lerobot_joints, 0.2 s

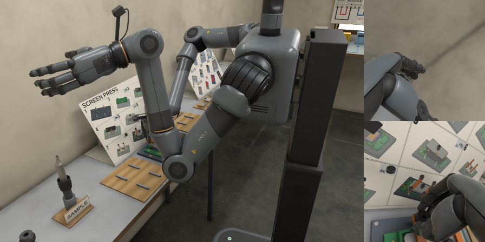R joints 83 30 -112 101 54 -81 148, 535 -43 866, 0 1 -100, 70 -72 -1, 17, tips 17 29 123, 25 63 124, 6 62 124, -14 42 57. L joints 25 19 14 140 -23 -99 107, 484 432 1347, 98 6 -17, 9 -98 16, 96, tips 17 13 122, 29 -106 123, 6 -107 125, -18 -107 121. Torso joints 731. Base. Camera -33 920 1545, 34 -81 -48, -93 -37 -3
{"right_j1.pos": 83.3, "right_j2.pos": 29.6, "right_j3.pos": -111.8, "right_j4.pos": 100.8, "right_j5.pos": 53.8, "right_j6.pos": -80.8, "right_j7.pos": 148.2, "right_grip.pos": 18, "right_thumb_x.pos": 17.4, "right_thumb_y.pos": 29.0, "right_thumb_z.pos": 123.2, "right_index_x.pos": 25.0, "right_index_y.pos": 63.3, "right_index_z.pos": 124.3, "right_middle_x.pos": 5.6, "right_middle_y.pos": 62.4, "right_middle_z.pos": 123.7, "right_ring_x.pos": -13.5, "right_ring_y.pos": 42.5, "right_ring_z.pos": 56.6, "left_j1.pos": 25.4, "left_j2.pos": 18.8, "left_j3.pos": 14.3, "left_j4.pos": 140.0, "left_j5.pos": -23.1, "left_j6.pos": -98.6, "left_j7.pos": 107.4, "left_grip.pos": 100, "left_thumb_x.pos": 16.9, "left_thumb_y.pos": 12.6, "left_thumb_z.pos": 122.0, "left_index_x.pos": 29.1, "left_index_y.pos": -106.0, "left_index_z.pos": 123.5, "left_middle_x.pos": 5.6, "left_middle_y.pos": -106.9, "left_middle_z.pos": 124.6, "left_ring_x.pos": -18.0, "left_ring_y.pos": -107.0, "left_ring_z.pos": 121.0, "t1.pos": 730.5, "forward.pos": 0.0, "left.pos": 0.0, "turn_left.pos": 0.0}

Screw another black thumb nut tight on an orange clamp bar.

{"right_j1.pos": 80.0, "right_j2.pos": 23.0, "right_j3.pos": -104.2, "right_j4.pos": 89.0, "right_j5.pos": 68.2, "right_j6.pos": -92.5, "right_j7.pos": 162.2, "right_grip.pos": 2, "right_thumb_x.pos": 19.4, "right_thumb_y.pos": 49.1, "right_thumb_z.pos": 116.1, "right_index_x.pos": 24.0, "right_index_y.pos": 54.5, "right_index_z.pos": 121.2, "right_middle_x.pos": 5.6, "right_middle_y.pos": 56.3, "right_middle_z.pos": 120.9, "right_ring_x.pos": -13.4, "right_ring_y.pos": 42.6, "right_ring_z.pos": 56.4, "left_j1.pos": 25.2, "left_j2.pos": 18.7, "left_j3.pos": 14.0, "left_j4.pos": 140.1, "left_j5.pos": -23.3, "left_j6.pos": -98.5, "left_j7.pos": 107.5, "left_grip.pos": 100, "left_thumb_x.pos": 16.8, "left_thumb_y.pos": 12.6, "left_thumb_z.pos": 122.0, "left_index_x.pos": 29.1, "left_index_y.pos": -105.9, "left_index_z.pos": 123.5, "left_middle_x.pos": 5.6, "left_middle_y.pos": -106.9, "left_middle_z.pos": 124.6, "left_ring_x.pos": -18.0, "left_ring_y.pos": -107.0, "left_ring_z.pos": 121.0, "t1.pos": 731.2, "forward.pos": 0.0, "left.pos": 0.0, "turn_left.pos": 0.0}
